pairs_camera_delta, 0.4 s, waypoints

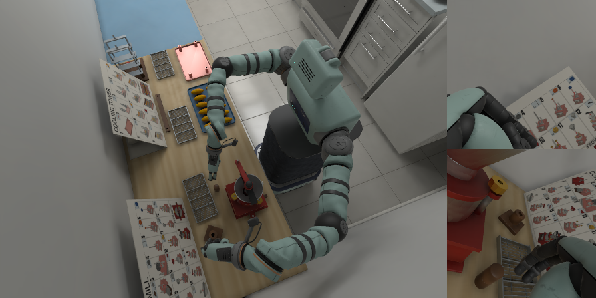R -34 98 972, 4 41 91, -25 89 -39, 44, tips 13 11 104, 18 67 105, 3 67 105. L -39 270 656, -28 9 96, 95 -14 29, 0, tips 18 -37 67, 15 -39 104, 5 -37 62. Base. Camera 1047, -3 -39 -92

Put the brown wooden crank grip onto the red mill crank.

R: position x=+10 y=+36 z=-9 rotation rx=+1.3 ry=-2.6 rz=-3.7 grip=+1 thumb thumb_x=+0 thumb_y=+0 thumb_z=+0 index index_x=+0 index_y=+0 index_z=+0 middle middle_x=+0 middle_y=+0 middle_z=+0 | L: position x=+0 y=-1 z=+0 thumb thumb_x=+0 thumb_y=-1 thumb_z=+1 index index_x=+0 index_y=-2 index_z=+1 middle middle_x=+0 middle_y=+0 middle_z=+1 | base forward=+0 left=+0 turn_left=+0.0
